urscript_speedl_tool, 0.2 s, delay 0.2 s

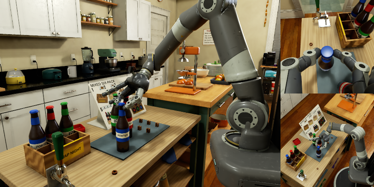R -79 249 833, -54 64 -55, -72 0 70, 27, tips 0 -27 176, 30 125 157, 0 23 178, -30 124 157. Base. Camera 475, 0 23 97, 100 1 0

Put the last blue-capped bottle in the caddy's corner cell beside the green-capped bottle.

speedl(in_tool([0.000, 0.000, 0.000, 0.00, 0.00, 0.00]), a=5)
rq_move(245)
set_thumb([0.000, 0.065, -0.028])
set_index([0.000, -0.027, 0.029])
set_middle([0.000, -0.094, -0.045])
set_ring([0.000, -0.028, 0.021])
set_base([0.000, 0.000, 0.00])
